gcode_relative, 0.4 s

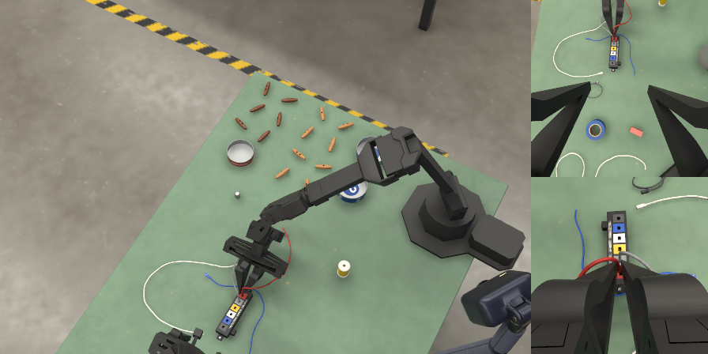R 365 -23 48, -5 63 -77, 100 8 0, 4. L 319 186 226, 7 -52 -85, -100 -8 -4, 66. Camera -81 549 1842, 28 -41 -87, -84 -55 0

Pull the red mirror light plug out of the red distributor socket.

T1 G91 G1 X-1.8 Y-0.1 Z3.9 A0.3 B-0.2 C-0.2 S0.0
